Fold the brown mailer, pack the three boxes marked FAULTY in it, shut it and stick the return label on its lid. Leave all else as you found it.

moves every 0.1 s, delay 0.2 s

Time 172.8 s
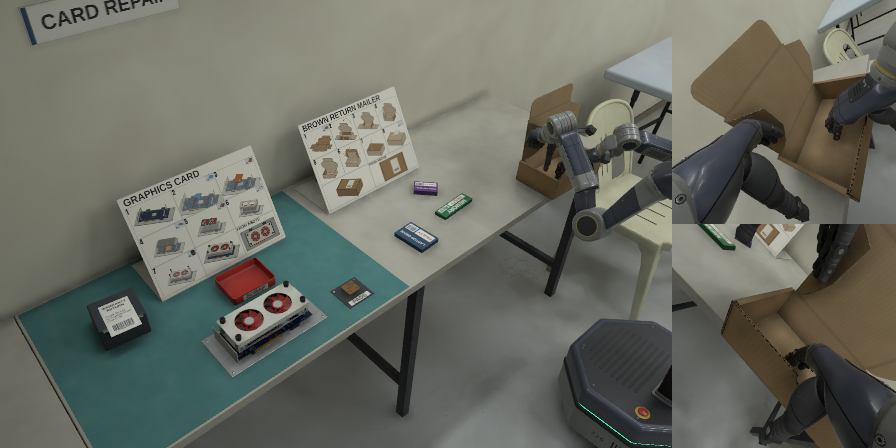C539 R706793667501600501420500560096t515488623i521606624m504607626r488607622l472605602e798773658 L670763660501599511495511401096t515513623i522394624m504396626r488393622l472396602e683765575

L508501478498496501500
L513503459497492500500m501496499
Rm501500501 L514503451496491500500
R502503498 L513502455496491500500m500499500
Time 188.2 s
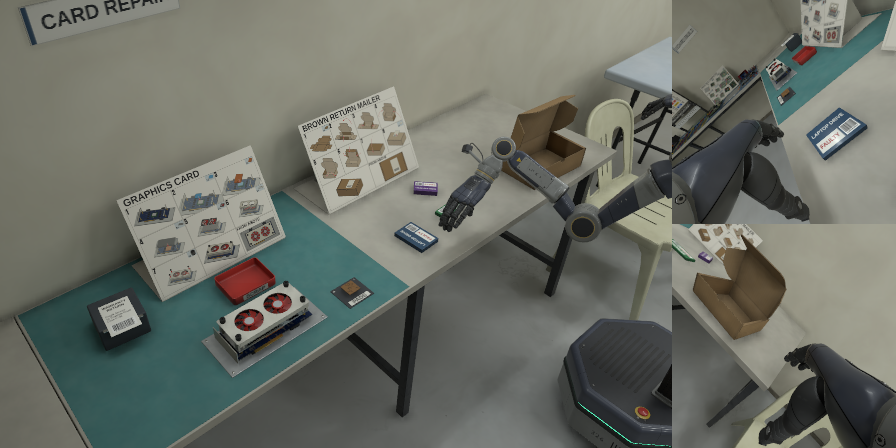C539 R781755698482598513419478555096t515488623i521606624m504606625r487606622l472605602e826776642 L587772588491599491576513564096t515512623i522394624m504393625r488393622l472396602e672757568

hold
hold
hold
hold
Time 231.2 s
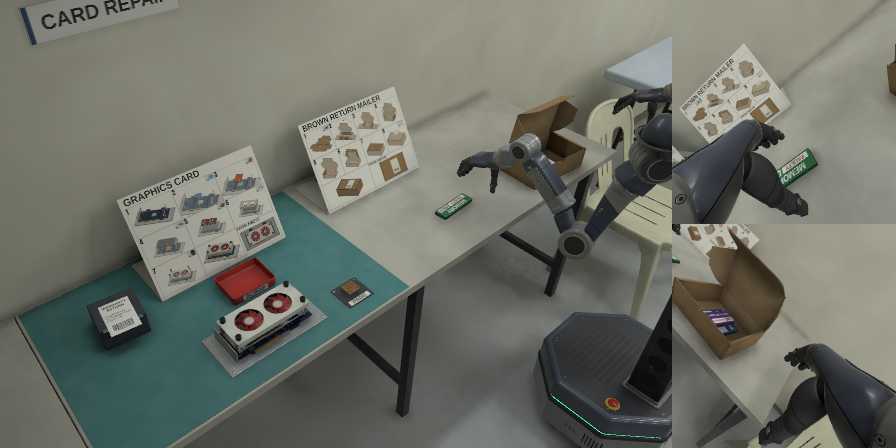C539 R758755707482597513419478555096t515488623i521606624m504606625r487606622l472605602e804776651 L608771635491599510567513427094t515508624i521398626m503399625r487398622l472400605e669772567

hold
hold
hold
hold
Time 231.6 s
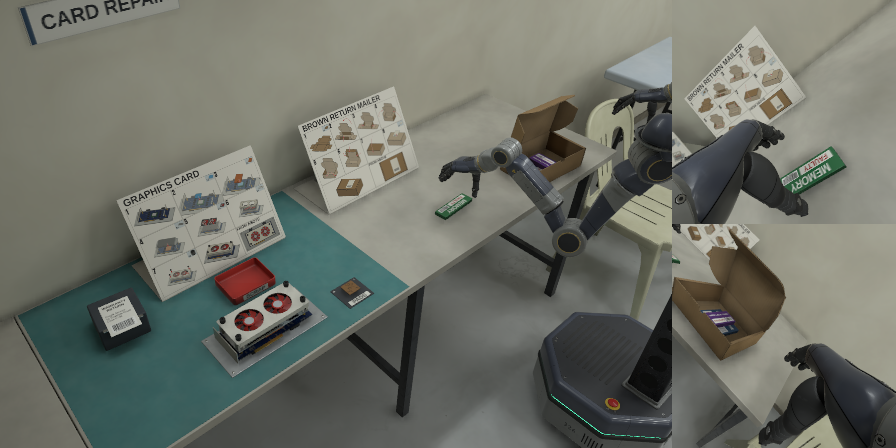C539 R758755707482597513419478555096t515488623i521606624m504606625r487606622l472605602e804776651 L600773634490599509569513429094t515508624i521398626m503399625r487398622l472400605e667771567

hold
L501500500
hold
hold
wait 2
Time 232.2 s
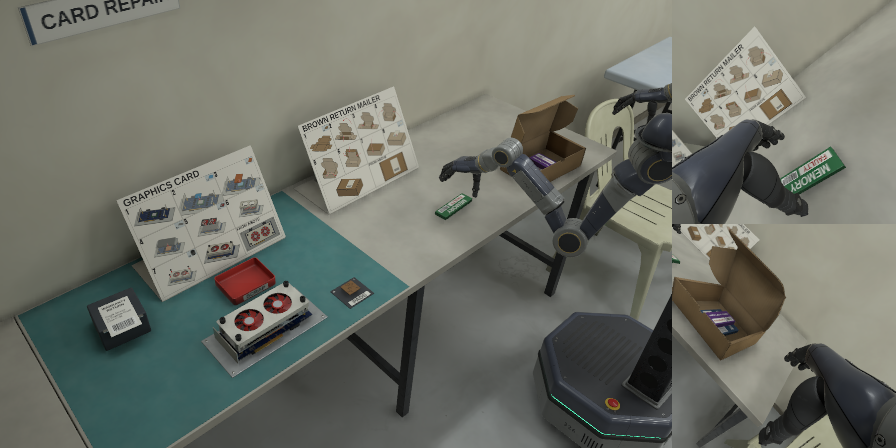C539 R758755707482597513419478555096t515488623i521606624m504606625r487606622l472605602e804776651 L600773635490599510569514429094t515508624i521398626m503399625r487398622l472400605e667772567

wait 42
L498514504496500496500t500495500m501503500r500503500l500503501e492495500
L495529508492499492500t500488501i500509500m501511500r500511500l500509504
L495534507494499493500t500494500m500511500r500511500l500505502
L498533504497500496500t500495500i500509499m500505500r500504500l500503501
L500529500498500499500t500497500i500502500m500502500r500502500
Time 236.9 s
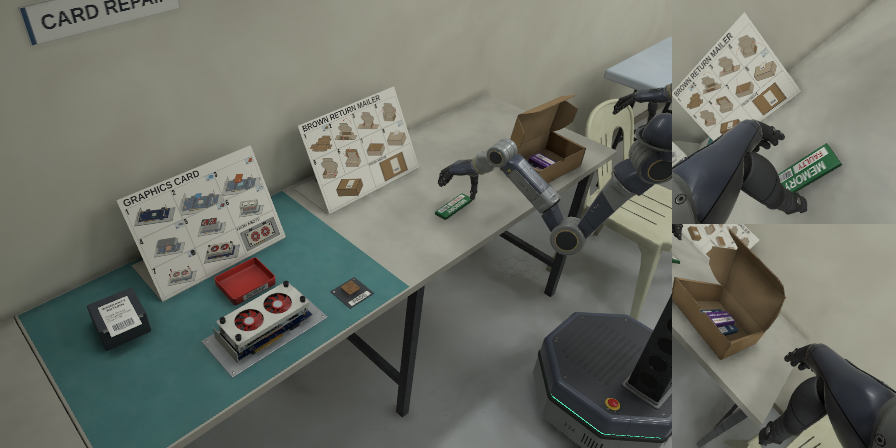C539 R759755707482597513419478555096t515488623i521606624m504606625r487606622l472605602e804776651 L599780636496600503570505429084t515502625i521402626m504404625r487403622l473405607e665770568

L501522499t500499500i500499500
L501511499t500494500i500501500m500503500
Lt500499500m500501500l499497499
Lt500495500m500502500
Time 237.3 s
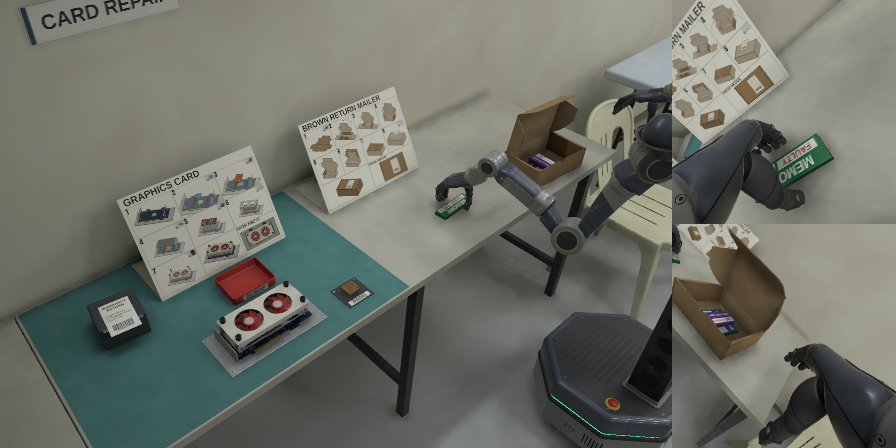C539 R759755707482597513419478555096t515488623i521606624m504606625r487606622l472605602e804776651 L599793637500600500570500429073t516497625i521408626m504410625r487409622l473411609e668772568

Lt500501500m500499500
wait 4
L500499499
hold
hold
hold
Lt500496500i501504500m500505500r500505500l500504500
